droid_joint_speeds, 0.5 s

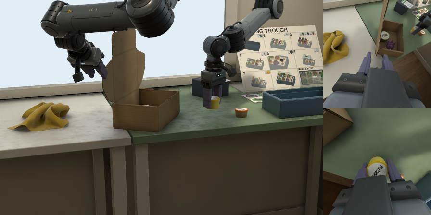R joints -19 34 -64 114 28 -75 62, 117 -123 55, 5 -4 -100, -36 -93 2, 54. L joints 16 43 -23 88 -79 5 9, 415 203 215, -2 -77 -64, -100 2 0, 34. Torso joints 753. Base. Camera -260 1592 521, 31 -91 -27, -95 -31 -2

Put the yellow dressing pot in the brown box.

[0.07, 0.05, -0.10, 0.08, 0.07, -0.07, 0.01, 0.52, 0.00, 0.00, 0.00, 0.00, 0.00, 0.00, 0.00, 0.63, 0.000, 0.000, 0.000, 0.000]
